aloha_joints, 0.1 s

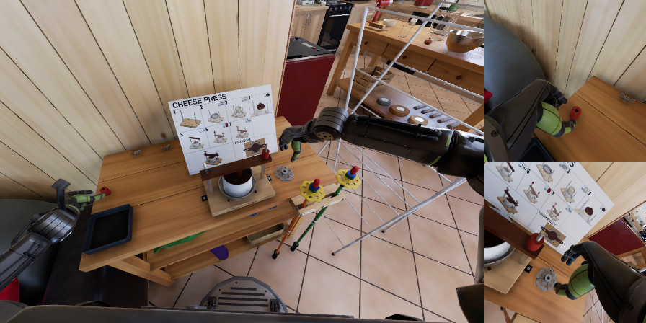R joints 88 46 -96 103 61 -55 45, 541 -148 152, 0 -2 -100, 93 37 -1, 47, tips 15 16 124, 24 78 125, 7 78 126, -10 40 66, -21 39 60. L joints -36 58 16 107 3 -44 133, 409 553 47, 71 -13 -70, -18 -98 0, 24, tips 15 -19 124, 15 -74 126, 6 -43 74, -10 -40 66, -21 -39 59. Torso joints 437. Base. Head 2 49. Camera 100 4 603, 66 2 -75, 3 -100 0
[-0.627, 1.013, 0.277, 1.871, 0.047, -0.765, 2.316, 0.25, 0.015, -0.019, 0.124, 0.015, -0.074, 0.126, 0.006, -0.043, 0.074, -0.010, -0.040, 0.066, -0.021, -0.039, 0.059, 1.537, 0.799, -1.677, 1.800, 1.058, -0.966, 0.787, 0.49, 0.015, 0.016, 0.124, 0.024, 0.078, 0.125, 0.007, 0.078, 0.126, -0.010, 0.040, 0.066, -0.021, 0.039, 0.060, 0.437, 0.000, 0.000, 0.000, 0.034, 0.852]

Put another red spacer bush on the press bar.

[-0.539, 1.015, 0.183, 1.820, 0.016, -0.759, 2.341, 0.25, 0.015, -0.019, 0.124, 0.015, -0.074, 0.126, 0.006, -0.043, 0.074, -0.010, -0.041, 0.065, -0.021, -0.039, 0.059, 1.537, 0.799, -1.677, 1.801, 1.058, -0.965, 0.788, 0.49, 0.015, 0.016, 0.124, 0.024, 0.078, 0.125, 0.007, 0.078, 0.126, -0.010, 0.040, 0.066, -0.021, 0.039, 0.060, 0.437, 0.000, 0.000, 0.000, 0.031, 0.851]
